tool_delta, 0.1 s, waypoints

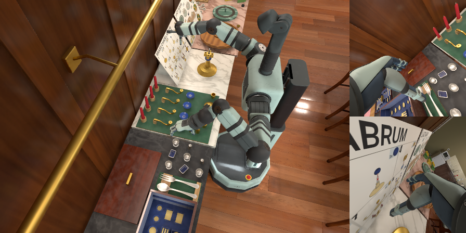R 30 1163 1470, 3 100 -2, 26 1 97, 80, tips 13 -7 104, 20 85 105, 6 86 105, -8 34 56. L 18 990 577, 0 100 -1, 99 0 -16, 81, tips 13 10 103, 18 -89 104, 3 -89 105, -11 -90 102. Base. Camera 1344, -2 83 56, 100 2 0

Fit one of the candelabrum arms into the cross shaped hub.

R498500498500500499499t500500500i500500500m500500500r500500500 L499504498500501501500 B505497501
